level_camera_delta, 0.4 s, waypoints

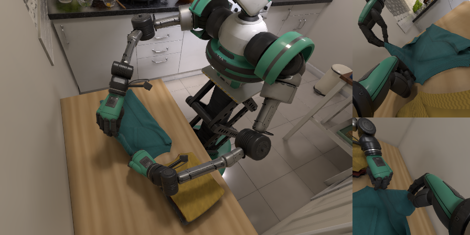R -163 565 389, -3 98 -20, -25 -20 -95, 0, tips 16 45 121, 20 59 125, 4 58 125, -12 52 122, -27 55 110. L -74 692 331, -28 93 25, 67 37 -64, 0, tips 21 -45 80, 18 -43 122, 6 -44 75, -10 -40 66, -22 -39 59. Base. Camera 1485, 8 76 64, 99 -11 0

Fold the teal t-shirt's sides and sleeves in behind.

R527496521494500501500t503522488i499481492m500491496r500500500l500501500 L500501500500500500500t500500500i501503498m500500500r500500500l500499500 B500501500
